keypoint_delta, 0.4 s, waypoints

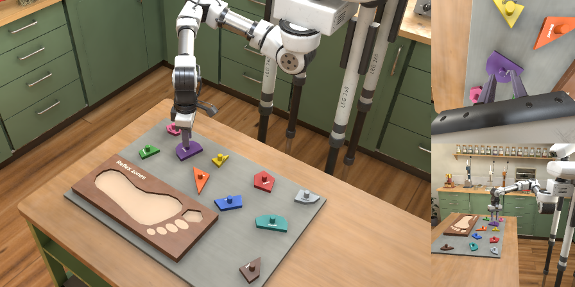R -82 935 1052, -1 100 -1, -12 -1 -99, 30. Base. Camera 1000, 1 67 74, 100 -1 0

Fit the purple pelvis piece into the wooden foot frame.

R500526501 B500500500
